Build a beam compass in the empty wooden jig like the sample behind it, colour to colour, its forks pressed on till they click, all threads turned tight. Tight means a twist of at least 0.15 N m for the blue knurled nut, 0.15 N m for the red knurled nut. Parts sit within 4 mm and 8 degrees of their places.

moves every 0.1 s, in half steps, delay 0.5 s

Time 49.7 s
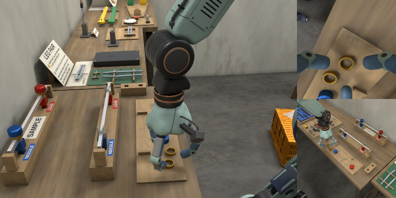C531 R512615374500600500400500495052t500466635i529517634m471517634e569489391

R500506500t500501499i499499499m501499499
Rt500502499i497498498m504498498
Rt500502499i496498498
hold
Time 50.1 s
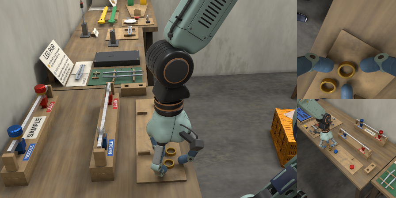C531 R512620374500600500400500495040t500473632i524514633m476514633e566492390

Rt500502500m502499500
R500502500i498499500m502499500
Rt500502500
Ri498499500m502499499
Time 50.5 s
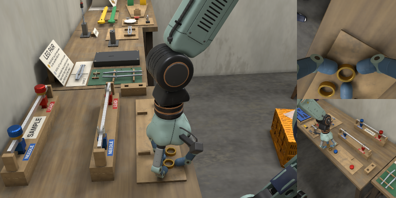C531 R512621374500600500400500495031t500478632i521512631m480512632e565493390

R500500500t500502500
R500492500m502498499
R498478500t500502500i498499499
R490452501i497498499m503498500
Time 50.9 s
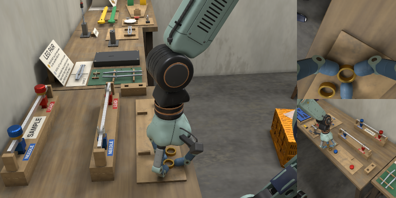C531 R512622374500600500400500495024t500480631i517510630m483510631e565493390

R480432503t500502499
R460426505t500503499m503499499
R443432508
R425436510
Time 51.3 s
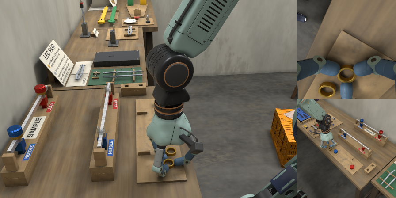C531 R512621374500600500400500495023t500481631i517510631m483510631e565492390

R417444512
R415452512
R415458514
R425468510
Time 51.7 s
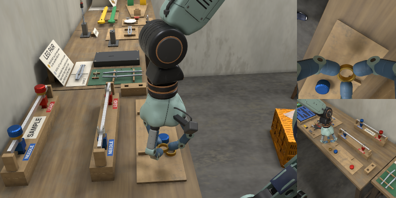C531 R507608374500600500400500495022t500481632i516510631m483509632e570488392

R435478509
R454490506
R472500504
R486508502
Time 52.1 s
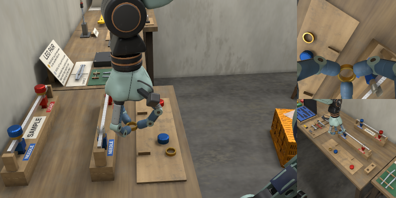C531 R490595377500600500400500495022t500482632i516510631m484510631e564492394

R496512501
R500510500
hold
hold
